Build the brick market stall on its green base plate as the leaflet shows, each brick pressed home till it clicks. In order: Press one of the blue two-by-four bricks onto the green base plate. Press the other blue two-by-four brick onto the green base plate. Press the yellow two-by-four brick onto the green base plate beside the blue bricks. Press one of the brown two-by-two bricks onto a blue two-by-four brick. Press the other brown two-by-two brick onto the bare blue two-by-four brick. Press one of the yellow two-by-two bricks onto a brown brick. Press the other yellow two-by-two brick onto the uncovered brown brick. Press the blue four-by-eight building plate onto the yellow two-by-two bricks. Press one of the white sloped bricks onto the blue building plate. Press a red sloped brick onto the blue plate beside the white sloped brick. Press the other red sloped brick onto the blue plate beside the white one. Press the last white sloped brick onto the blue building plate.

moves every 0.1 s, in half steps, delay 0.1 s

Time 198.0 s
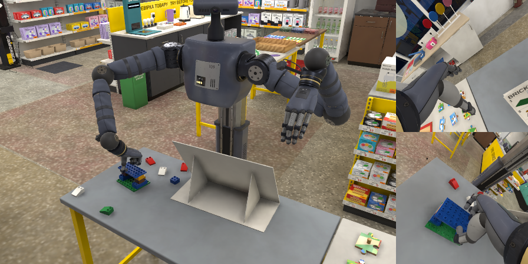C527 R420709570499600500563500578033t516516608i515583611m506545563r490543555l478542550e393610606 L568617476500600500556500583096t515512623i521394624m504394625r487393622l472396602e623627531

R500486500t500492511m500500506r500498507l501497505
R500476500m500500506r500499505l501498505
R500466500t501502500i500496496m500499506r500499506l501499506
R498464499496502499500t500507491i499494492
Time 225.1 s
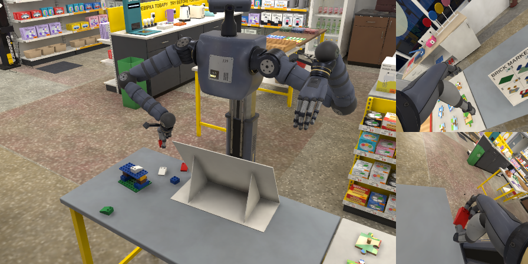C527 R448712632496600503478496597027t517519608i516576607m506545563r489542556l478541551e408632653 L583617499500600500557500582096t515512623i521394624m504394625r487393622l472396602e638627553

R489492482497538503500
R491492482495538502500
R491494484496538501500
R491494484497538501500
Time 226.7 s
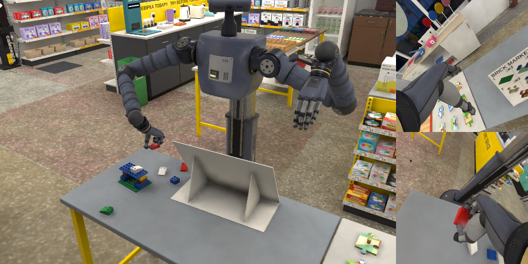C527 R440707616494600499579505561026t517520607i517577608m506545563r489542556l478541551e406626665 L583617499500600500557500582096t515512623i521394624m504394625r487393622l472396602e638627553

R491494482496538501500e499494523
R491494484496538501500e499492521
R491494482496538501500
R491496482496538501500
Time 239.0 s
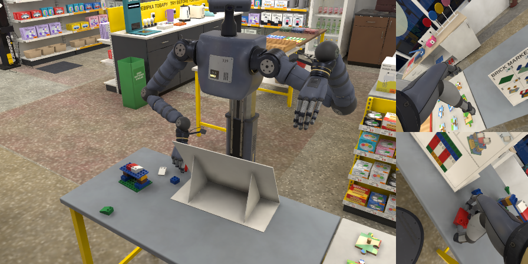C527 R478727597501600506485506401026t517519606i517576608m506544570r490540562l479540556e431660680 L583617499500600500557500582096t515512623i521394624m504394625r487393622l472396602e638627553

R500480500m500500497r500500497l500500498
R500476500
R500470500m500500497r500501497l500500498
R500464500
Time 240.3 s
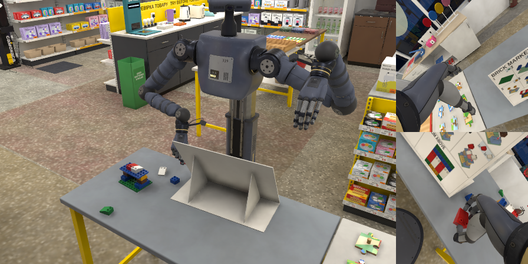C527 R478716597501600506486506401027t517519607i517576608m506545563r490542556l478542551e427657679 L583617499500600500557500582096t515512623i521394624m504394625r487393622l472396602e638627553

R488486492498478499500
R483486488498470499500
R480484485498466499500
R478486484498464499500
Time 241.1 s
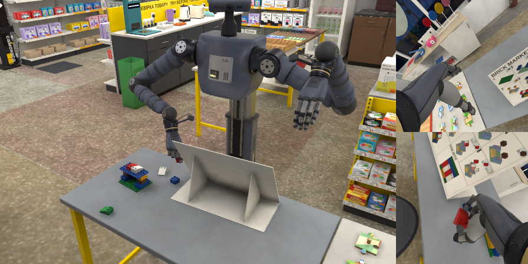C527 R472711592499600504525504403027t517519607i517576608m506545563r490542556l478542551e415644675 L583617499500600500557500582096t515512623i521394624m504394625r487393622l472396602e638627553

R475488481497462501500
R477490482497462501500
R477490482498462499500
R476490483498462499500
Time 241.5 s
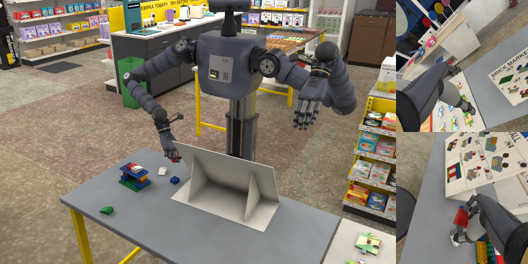C527 R466708588497600502554503416027t517519607i517576608m506545563r490542556l478542551e410636669 L583617499500600500557500582096t515512623i521394624m504394625r487393622l472396602e638627553

R477490482497462501500
R477490482499462502500
R476490483499462502500
R476490483499460502500
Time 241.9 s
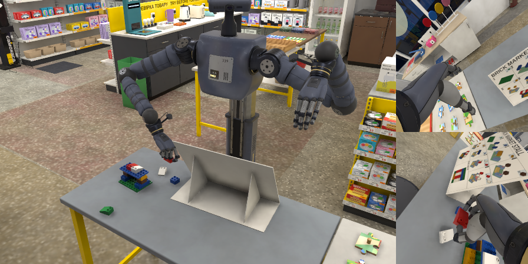C527 R461706584496600499575502434027t517519607i517576608m506545563r490542556l478542551e407629662 L583617499500600500557500582096t515512623i521394624m504394625r487393622l472396602e638627553

R476492483499460502500e496488467
R477492482499462502500
R475490481499462502500
R475490481499462502500
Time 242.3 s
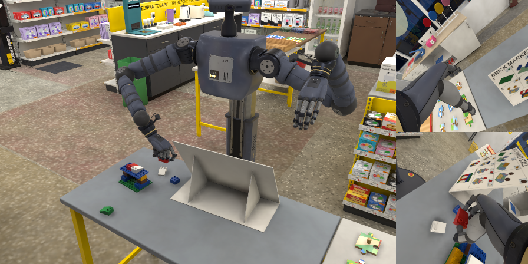C527 R455705580495600498590503457027t517519607i517576608m506545563r490542556l478542551e406627656 L583617499500600500557500582096t515512623i521394624m504394625r487393622l472396602e638627553

R476492483501462503500
R476492483501462504500
R475492481499462504500
R475492481499462504500
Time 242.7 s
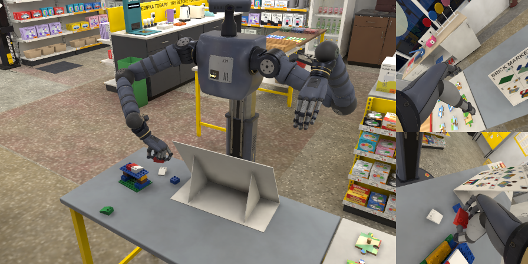C527 R450703576494600496599505484027t517519607i517576608m506545563r490542556l478542551e407627649 L583617499500600500557500582096t515512623i521394624m504394625r487393622l472396602e638627553

R475492481501462504500
R475494481501462504500e509490455
R475494481501462504500
R474494483501462504500
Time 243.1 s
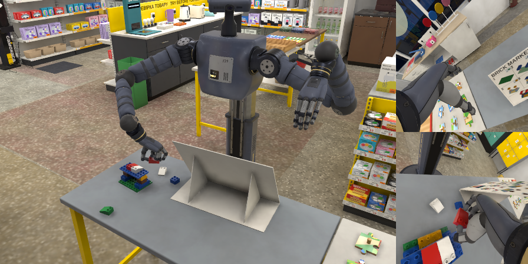C527 R445701572493600494599508512027t517519607i517576608m506545563r490542556l478542551e409626640 L583617499500600500557500582096t515512623i521394624m504394625r487393622l472396602e638627553

R476496483501462504500
R475496481501464504500
R475498481502464505500
R475500481502462505500i502486494r499501500
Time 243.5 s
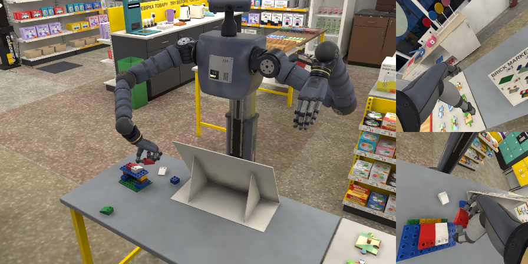C527 R440700568492599492592510539027t517519607i517576608m506545563r490542556l478542551e412625631 L583617499500600500557500582096t515512623i521394624m504394625r487393622l472396602e638627553

R476502483500462506500
R478504484500462506500
R485508489501464504500e519492464
R490510492502468505500
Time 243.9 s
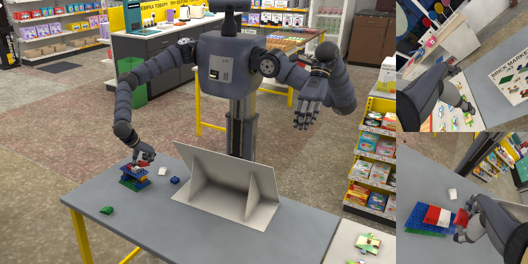C527 R434701564491599490577513563027t517519607i516576608m506545563r490543556l478542551e416624623 L583617499500600500557500582096t515512623i521394624m504394625r487393622l472396602e638627553

R493510496501474504500
R498508499501482504500
R500504500
R500500500500498500500
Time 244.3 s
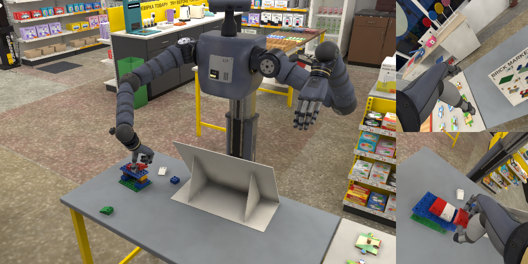C527 R433703562490599489563514576027t517519607i516576608m506545563r490543556l478542551e419624618 L583617499500600500557500582096t515512623i521394624m504394625r487393622l472396602e638627553

hold
hold
R504502506499498502500
R507504511499496502500
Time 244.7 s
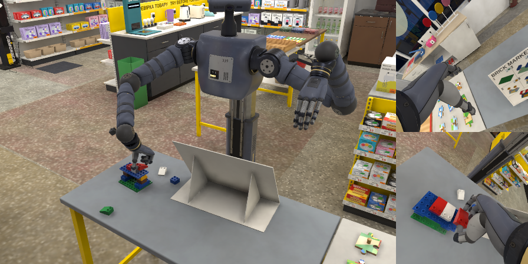C527 R433703562490599489562514577027t517519607i516576608m506545563r490543556l478542551e419624618 L583617499500600500557500582096t515512623i521394624m504394625r487393622l472396602e638627553

R506512508
R501520503
R500522500
R500520500
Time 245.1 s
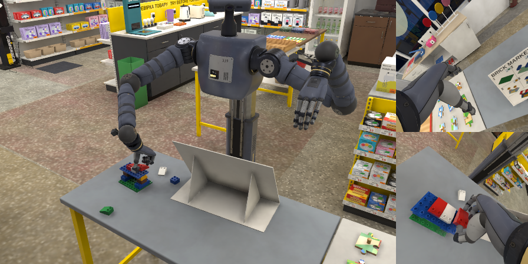C527 R434705564490599489561515578027t517519607i516576608m506545563r490543556l478542551e419625618 L583617499500600500557500582096t515512623i521394624m504394625r487393622l472396602e638627553

R500514500
R500508500
R494502500
R491502501501500498500
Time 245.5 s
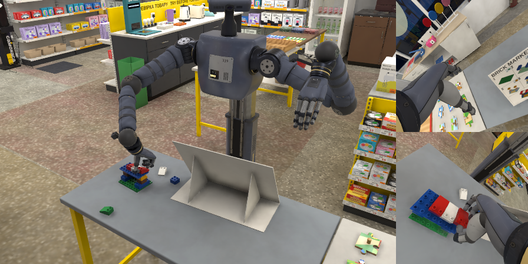C527 R434708564490599489561515578027t517519607i516576608m506545563r490543556l478542551e420626618 L583617499500600500557500582096t515512623i521394624m504394625r487393622l472396602e638627553

R492504499506500494500
R495506496512500489500
R495506496515500488500
R497508497515500488500
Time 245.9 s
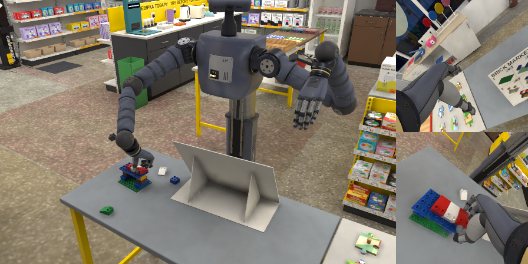C527 R432709564494600493561509579027t517519607i516576608m506545563r490543556l478542551e423628615 L583617499500600500557500582096t515512623i521394624m504394625r487393622l472396602e638627553

hold
Rt499512498
hold
hold
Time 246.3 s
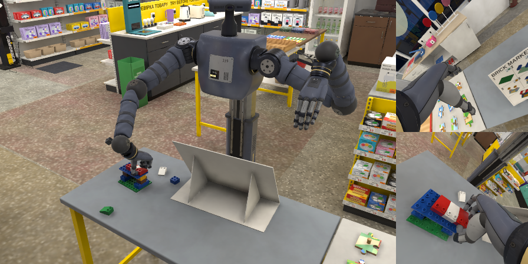C527 R432709563499600500561500579027t517519606i516576608m506545563r490543556l478542551e427629611 L583617499500600500557500582096t515512623i521394624m504394625r487393622l472396602e638627553

R500510500
R500518500
R500526500
R498530499
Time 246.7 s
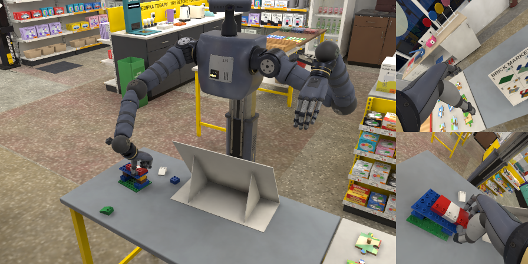C527 R432710564499600500561501579027t516518607i516576607m506545563r490543556l478542551e427630611 L583617500500600500557500582096t515512623i521394624m504394625r487393622l472396602e638627553

R498532499t501513497i502487497
R497536501
R499538502
R499534502
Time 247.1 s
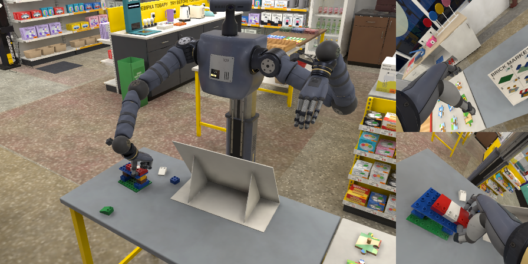C527 R432710563499600499561502579027t516519606i517577606m506545563r490543556l478542551e428630611 L584617500500600500557500582096t515512623i521394624m504394625r487393622l472396602e638627553

R499520504
R499506504t501509499i501489499
R499500502t500503500i500496500
R501498503t499500500i500501501e496492499
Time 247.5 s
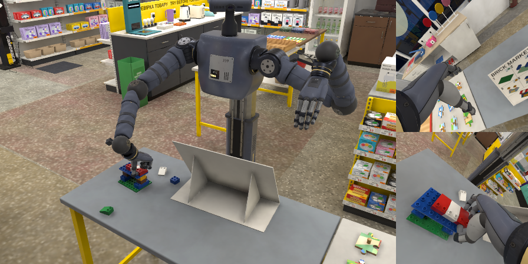C527 R432710563499600499561501579027t516519606i517577606m506545563r490543556l478542551e427630611 L584617499500600500557500582096t515512623i521394624m504394625r487393622l472396602e638627553

R502496505t499498500i500502503
R502494505t500497502i500503505
R501492503
R500488500i499500500
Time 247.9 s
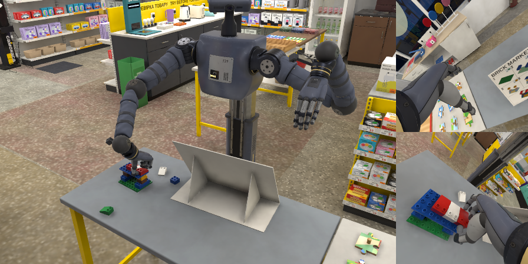C527 R433709564499600500561501579030t516517607i516579610m506545563r490543556l478542551e426629612 L583617499500600500557500582096t515512623i521394624m504394625r487393622l472396602e639627553

R498482499t499497502i499500499m500499505r500498503l501499504
R498474499i499501500m500499506r500498506l500499503
R500472500m500500506r500500505l501498506
R501474503501500498500t500499501m500500506r500500502l500500503
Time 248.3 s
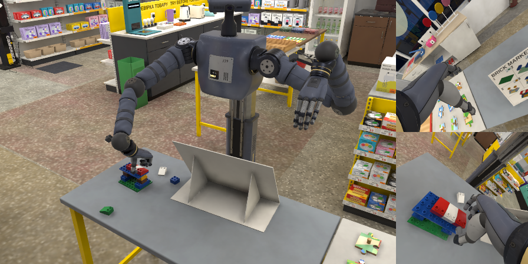C527 R432706564499600500561501579033t515514609i515580611m506544567r490541559l478541554e425627613 L583617499500600500557500582096t515512623i521394624m504394625r487393622l472396602e638627553

R508486513503500497500m500500505r500500502l500500503
R517496525504500493500r500500502l500500502
R514508522504500495500m500500502r500500502
R503514510r500500502
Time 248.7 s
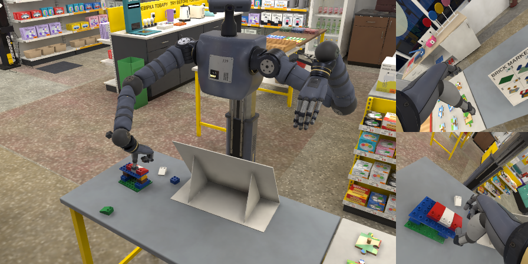C527 R434702566501600502561498579034t515513610i515581611m506544573r490541563l478540558e422626615 L583617499500600500557500582096t515512623i521394624m504394625r487393622l472396602e638627553

R500520500l501500501
R501524498
R502532501r500499501l501499501
R501536503t499498502
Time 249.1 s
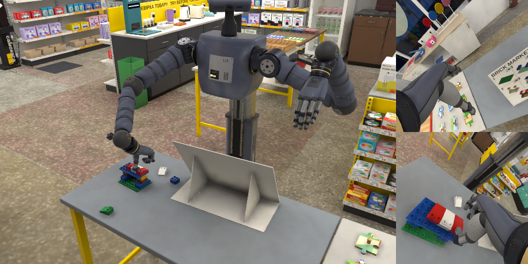C527 R435704567502600502561497579034t516514609i515581611m506544574r490541565l478540559e423627615 L583617499500600500557500582096t515512623i521394624m504394625r487393622l472396602e638627553

R502538505t498498503r500499501
R502540507t497496503
Rt497496504
Rt496495505
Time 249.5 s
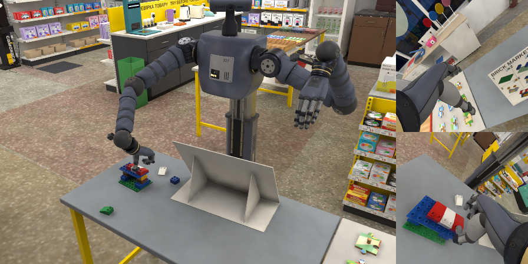C527 R435705567500600500562500579031t517516607i515581611m506544574r490540566l479539560e423628615 L584617500500600500557500582096t515512623i521394624m504394625r487393622l472396602e638627553

Rt496494505
Rt495493505
R504536508t495493506
R508520507t495492506e509506492
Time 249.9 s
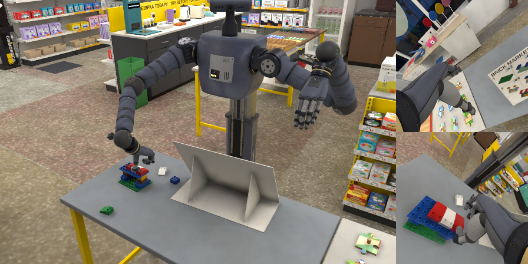C527 R434705567500600499562501579031t516516607i515581611m506544574r490540566l479539560e423628616 L584617500500600500557500582096t515512623i521394624m504394625r487393622l472396602e638627553

R512502508t495492506
R509490505t495493506
R506480502
R505468504503494497500
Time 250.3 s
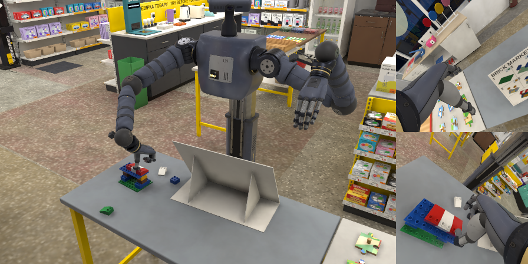C527 R436704568501600501561499579038t514510612i515581611m506544574r490540566l479539560e421626617 L583617499500600500557500582096t515512623i521394624m504394625r487393622l472396602e638627553

R511460512503488499500t501502499
R526474534503482499500t504505497
R543496555503478499500e480496529
R551524566503474499500t502503498e485506526
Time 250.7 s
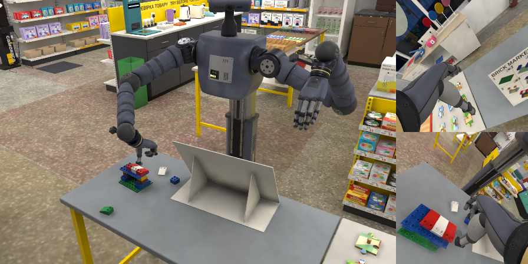C527 R439697571502600502555497583038t513510613i515581611m506544574r490540566l479539560e418624619 L583617499500600500557500582096t515512623i521394624m504394625r487393622l472396602e639627553

R551544566503470499500e495518520
R544560557503470499500e506526508
R533568541503470499500e515532499
R519566524503472499500
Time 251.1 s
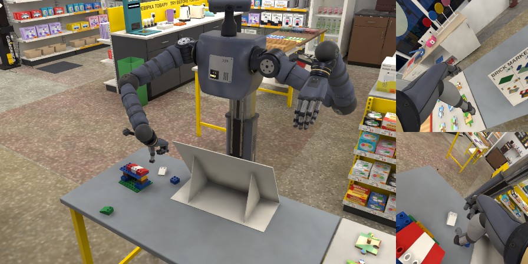C527 R449705585501600504537496593035t515513611i515581611m506544574r490540566l479539560e417627623 L583617499500600500557500582096t515512623i521394624m504394625r487393622l472396602e638627553

R510558514503474499500
R504542506501480498500
R503528503500486500500
hold
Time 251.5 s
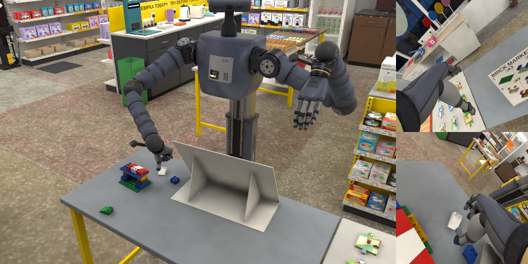C527 R452717588501600506519494598035t515513611i515581611m506544574r490540566l479539560e421633621 L583617499500600500557500582096t515512623i521394624m504394625r487393622l472396602e639627553

R500504500500498500500
hold
hold
R500512500
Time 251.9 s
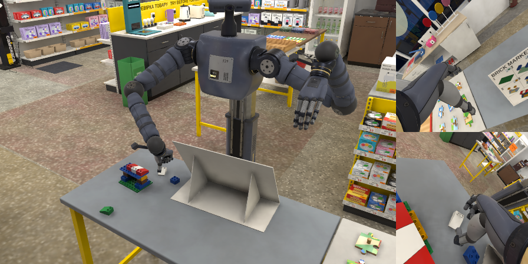C527 R452719588501600506516494599035t515513611i515581611m506544574r490540566l479539560e422634620 L583617499500600500557500582096t515512623i521394624m504394625r487393622l472396602e638627553

R500524500
R500532500
R500532500
R499526502
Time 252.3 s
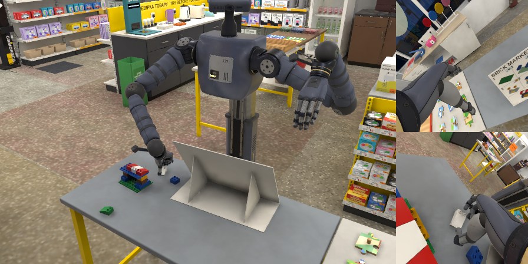C527 R452723588501600506516494599035t515513611i515581611m506544574r490540566l479539560e424636620 L583617499500600500557500582096t515512623i521394624m504394625r487393622l472396602e639627553

R500516500t501504496i501496496
R500510500
R500506500t501504497i501496498
Rt501504499i500501500
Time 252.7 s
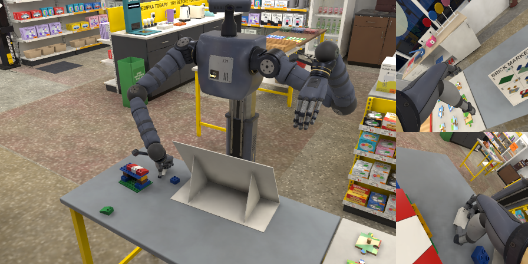C527 R452727588501600506516494599030t516516608i516577608m506544574r490540566l479539560e426638619 L583617499500600500557500582096t515512623i521394624m504394625r487393622l472396602e639627553

R500506500t501505499
Rt500502499i500497499
Rt500507499i501491498m500500498r500500498l500501498
Rt501512497i502487496m500500497r500500497l501500497
R499504502t501514497i502487496m500500497r500500497l501500497
R499498502m500500497r500500497l501500497
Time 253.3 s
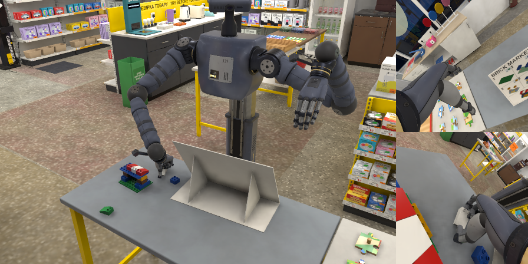C527 R452727588501600506516494599027t516518606i516576607m506544572r490540564l479539558e426638619 L583617499500600500557500582096t515512623i521394624m504394625r487393622l472396602e638627553

R499490502m500500497r500500497
R499480502t501514496m500500497r500500497l500500498
R500474500m500500497r500501497l500500498e490480499
R500468500
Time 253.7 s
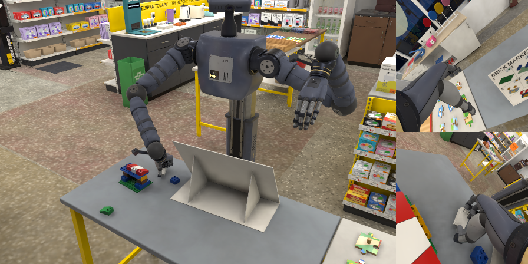C527 R452725588501600506516494599027t516518608i516575607m506545568r490540561l479539555e425637620 L583617499500600500557500582096t515512623i521394624m504394625r487393622l472396602e639627553

R500466500m500500497r500501497l500501498
R499468502
R500472500m500500497r500501498l500501498
R500482500
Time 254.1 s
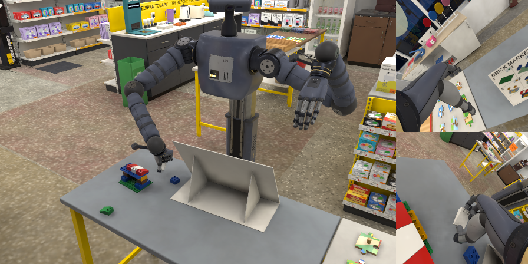C527 R452719589501600506516494599027t516518608i516575607m506545565r490541558l479540553e422633620 L583617499500600500557500582096t515512623i521394624m504394625r487393622l472396602e638627553

hold
Rt501515495r499502499l500501499
hold
R500500500
R500496500500506500500
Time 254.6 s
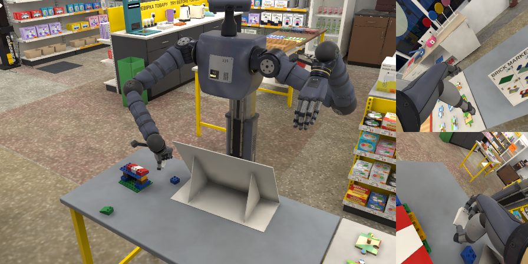C527 R452716588501600506516494599027t516518608i516575607m506545563r490543556l478541551e421632621 L583617499500600500557500582096t515512623i521394624m504394625r487393622l472396602e638627553

R500492500499512502500
R498490499499522502500
R498488499499530502500
R497484501499534504500
